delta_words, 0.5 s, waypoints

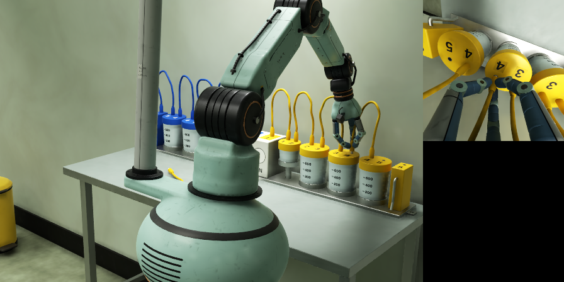R 440 504 1776, 23 97 4, -59 11 80, 7, tips 0 -12 144, 9 6 145, -11 6 145. Base. Camera 676, 0 27 96, 100 0 0

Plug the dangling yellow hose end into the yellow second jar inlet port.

R right 1 down 19 near 1 tipaway 0 open 36t500533474i462477457m541477456 B500500500
